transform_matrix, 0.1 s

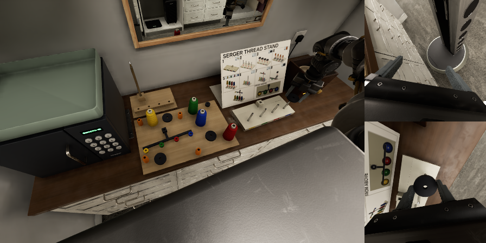R 397 -768 1022, 0 0 -100, -88 -48 0, 56. L 123 202 909, -9 -66 -75, -57 65 -51, 110. Base. Head -22 57. Camera 115 -26 1620, 50 -20 -84, -37 -93 0
right matrix: 0.480 -0.877 0.002 0.397 -0.877 -0.480 -0.004 -0.768 0.004 0.000 -1.000 1.022; gripper: 0.056
left matrix: -0.817 -0.571 -0.086 0.123 -0.382 0.646 -0.661 0.202 0.433 -0.507 -0.745 0.909; gripper: 0.110
base: 0.000 0.000 0.000
head: -0.383 0.997

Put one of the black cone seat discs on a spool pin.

right matrix: 0.479 -0.878 0.003 0.397 -0.878 -0.479 -0.002 -0.769 0.003 -0.002 -1.000 1.008; gripper: 0.046
left matrix: -0.817 -0.571 -0.086 0.123 -0.381 0.646 -0.661 0.202 0.433 -0.507 -0.745 0.910
head: -0.381 0.997
